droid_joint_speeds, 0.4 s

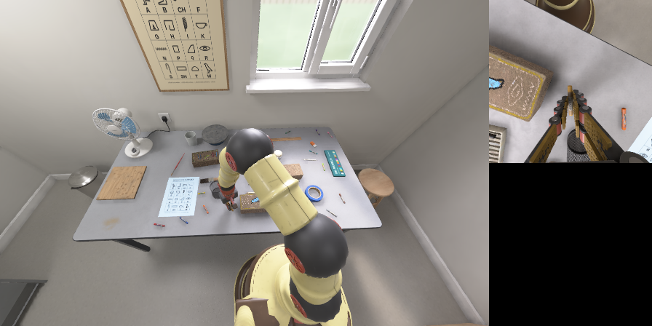R joints -32 24 40 98 0 18 4, 443 255 47, 0 0 -100, -45 89 0, 10. Torso joints 249. Base. Head -3 53. Camera 52 193 992, 60 -3 -80, -5 -100 0

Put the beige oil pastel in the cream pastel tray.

[0.31, 0.04, -0.23, -0.24, 0.02, 0.43, -1.11, 0.94, 0.000, 0.000, 0.000, 0.000, 0.00, 0.00]
